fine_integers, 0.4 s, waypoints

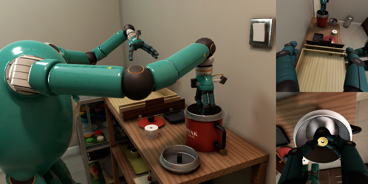R 598 -274 127, 0 0 -100, -8 -100 0, 18, tips 0 -18 145, 12 18 146, -12 17 147. L 520 216 273, 12 -82 -56, -99 -16 2, 126, tips 0 75 145, 12 -74 147, -12 -74 147. Camera 188 -981 479, 22 93 -31, 96 -25 -7
59802,-27405,12667,31346,-1275,73,1771,0,-1751,14513,1151,1762,14646,-1152,1698,14652,51987,21630,27250,17842,-15109,9260,12610,0,7515,14544,1151,-7410,14652,-1152,-7410,14652

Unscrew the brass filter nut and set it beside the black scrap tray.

59557,-27551,12467,28740,12546,-39,300,0,150,13712,1152,418,14145,-1151,265,14103,51992,21586,27251,17853,-15098,9260,12610,0,7515,14544,1151,-7410,14652,-1151,-7410,14652
